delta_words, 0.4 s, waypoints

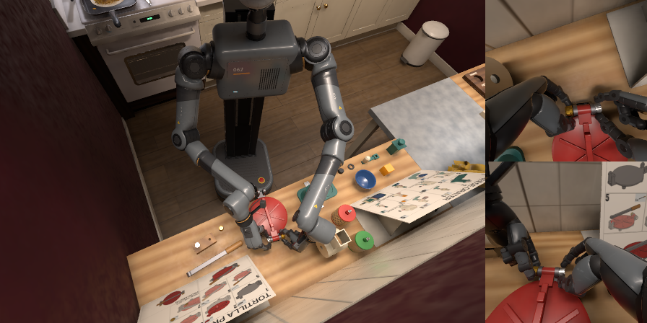R 133 1032 179, 56 83 6, 2 6 -100, 7, tips 18 32 122, 25 67 125, 6 45 64, -13 42 57. L 204 1032 194, -59 67 46, -42 -73 53, 12, tips 16 -26 123, 25 -66 125, 6 -43 70, -13 -40 62. Base. Camera 1070, 3 89 45, 100 -4 0

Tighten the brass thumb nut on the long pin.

R right 1 down 2 away 1 tipaway 0 open 5t498493502i500496500m500499509r500499507 L right 1 down 1 near 1 tipaway 0 close 2t501497500i500503500m500499504r500500504 B500500500
